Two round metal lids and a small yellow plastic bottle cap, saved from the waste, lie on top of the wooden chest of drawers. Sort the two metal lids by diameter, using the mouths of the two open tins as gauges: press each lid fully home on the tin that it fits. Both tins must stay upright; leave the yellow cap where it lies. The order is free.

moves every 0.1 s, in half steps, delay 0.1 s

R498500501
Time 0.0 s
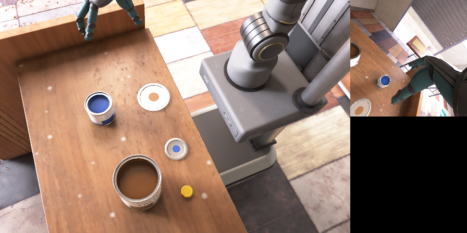C564 R480602345500600500407500463081t513490603i518589604m503590605e576574379

R504500495500496500500t500501500i500499500
R515500486500492500500t500511503i500493502m500496501
R533506469500482500500t500502501i500498501m500497500
R553514452500472500500t500501500i500499500m500496499
R567534440500462500500m500498500
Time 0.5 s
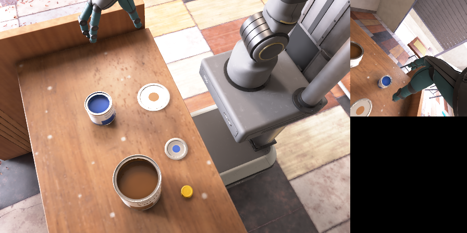C564 R482602343500600500409500459078t513495605i518585606m503587606e577574379

R572552437500456500500m500499500
R572570437499454498500
R572582437499452498500
R567590440499452498500
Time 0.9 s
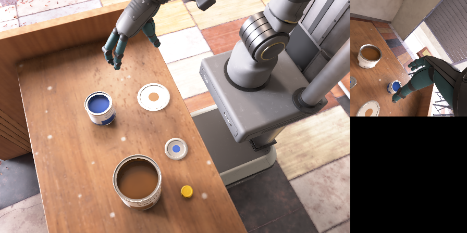C564 R494610332500600500422500438080t513493604i518585605m503585605e584576383

R561596446499452498500
R550604454500452500500
R541612464500452500500
R534620471500452500500
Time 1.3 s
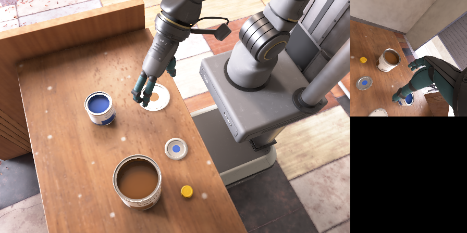C564 R503626323500600500441500419079t513494604i518585605m503585605e584576385

R530624476499452498500
R526626478499452498500
R526626478500452500500
R526624478500454500500
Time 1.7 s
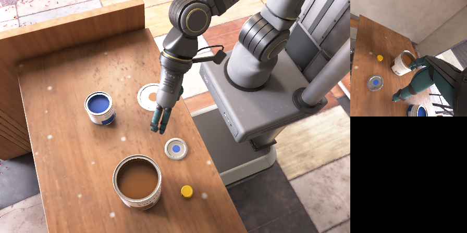C564 R508645319500600500464500407079t513494604i518585605m503585605e576575384

R526624478500454500500
R521618481500460500500
R517610485500468500500
R511588491501478502500
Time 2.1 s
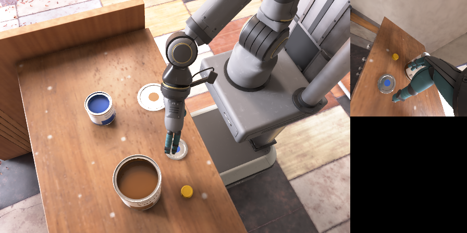C564 R512665315501600500487500401079t513494604i518585605m503585605e565574376

R505564497
R502538499
hold
hold
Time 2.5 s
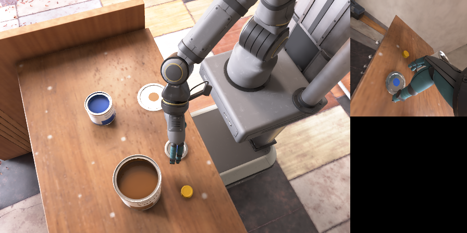C564 R513675314500600501494501400079t513494604i518585605m503585605e560575371

hold
R498500501
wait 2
Rt500499500i499500500m500493500
Rt500498500i497502500m500472493
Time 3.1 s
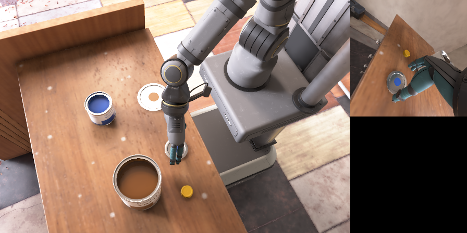C564 R513676314500600501494501400079t513493604i518585605m503583605e560575371

Rt500497499i496503499m501457474
Rt500497499i496503499m502463461
Rm502481467
Rm501495482
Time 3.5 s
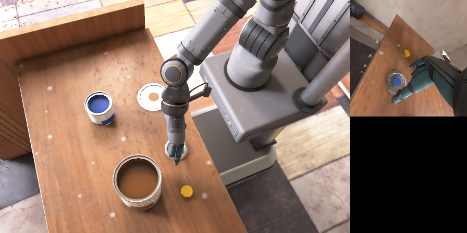C564 R513675314500600501494501400061t513490603i513589604m505539573e560575371

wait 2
Rt500505501i500497501
R498504501i500495501
R500510500i500496501
R500514500
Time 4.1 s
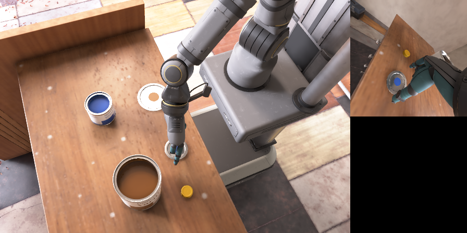C564 R513676314500600501494501400056t513493604i513586605m505537563e560575371

R501514502
R499514503
R499516503
R498516501
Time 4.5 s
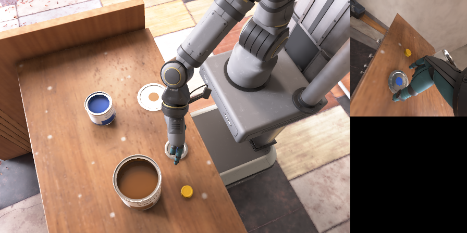C564 R513678314500600501494501400054t513495604i513585605m505537563e559575370

R500516500
R500514500
R500514500
R498512501
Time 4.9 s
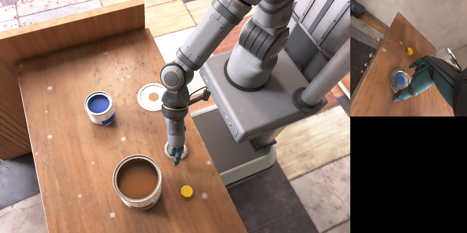C564 R514680314500600501494501400054t513494604i513585605m505537563e557576368

R498510501
R498508501
R498508501
R498508501
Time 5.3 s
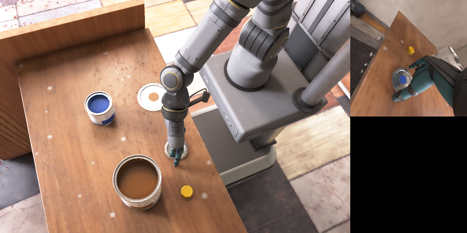C564 R514682314500600501494501400054t513494604i513585605m505537563e556576367

R500508500
R498500501
hold
hold
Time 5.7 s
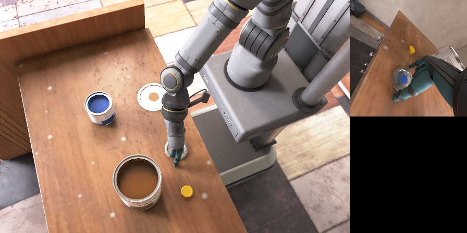C564 R514683314500600500494500400054t512494604i513585605m505537563e555576366

Ri500499501
hold
R500500500
hold
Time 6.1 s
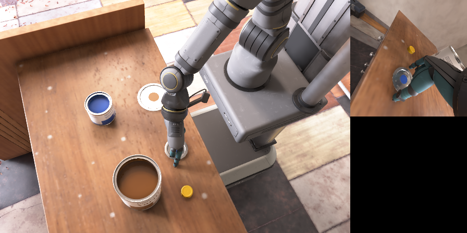C564 R513683314500600500494500400054t512494604i513585605m505537563e556576367

R500502500
R500506500t501501501
R498508501t501505498i500496498
R498510501t500506497
R498512501i500494497
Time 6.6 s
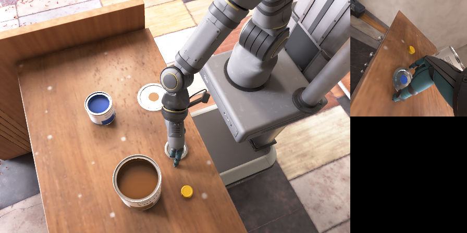C564 R514683314500600500494500400053t513495603i512585603m505537563e555576366

Rt500508495i500491495
Rt500508494i500491495
R500510500t500508494i500492495
Rt500505498i501497501
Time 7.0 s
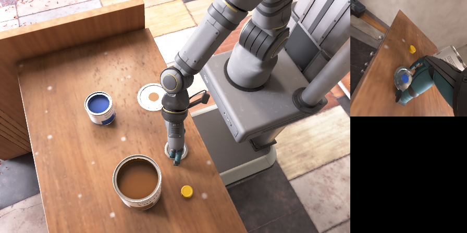C564 R513684314500600501494501400042t513503596i512577597m505537563e555577366

Rt500506502i501493503m500500499
Rt500507500i501490500m500500497
Rt500508498i501489498
Rt501509498m500500497
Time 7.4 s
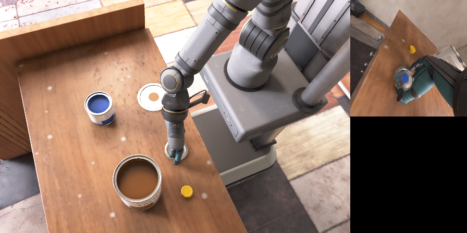C564 R514684314500600500494500400039t512505597i512576598m505537560e555577366

Ri501489499m500500497
hold
R500500500t501510499i501487499m500500497
R496492500499498498500
R487476505499494498500t501512498i502485498m500500498
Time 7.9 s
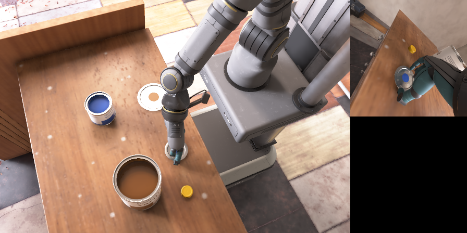C564 R514684315500600500494500400039t512505596i512576597m505537556e555577366

R474456511499488498500t501513498i502484498m500500498
R452436521500478500500
R432424531500470500500
R411424543500464500500m500501498
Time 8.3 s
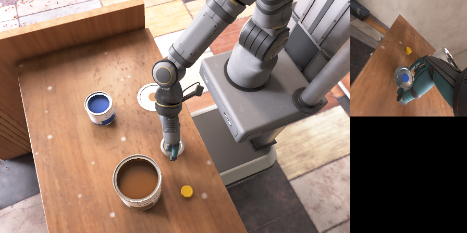C564 R508675317500600500504500400039t513505596i513576597m505537554e556576368

R399432550500460500500
R389446556500458500500
R384458559500458500500
R379466559500458500500
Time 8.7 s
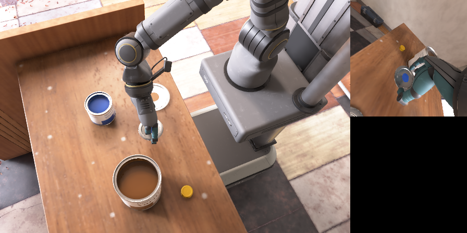C564 R491666325500600499526499404039t513505596i513576597m505538552e547579365

R378472560500458500500
R377478559500458500500
R378486558500458500500
R391498552500462500500
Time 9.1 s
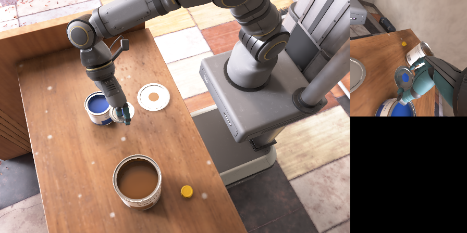C564 R472662335501600500548499412039t513505596i513576597m505538552e530589363

R411506543500470500500
R441510530501480502500
R466510518
R485506506499496503500
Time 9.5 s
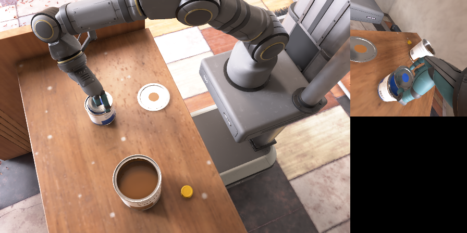C564 R461663341501600500559500420039t513505596i513576597m505538552e519601364

R494504501
hold
hold
hold
hold
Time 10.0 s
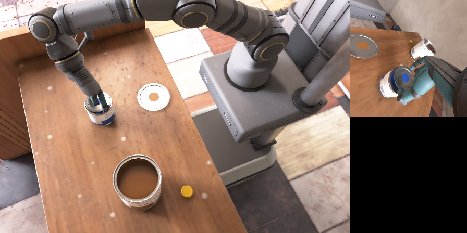C564 R460664341500600500560500420039t513505596i513576597m505538552e518601364

R498500501
R498502501
R497506502
R496508500
R497510499
R498508501
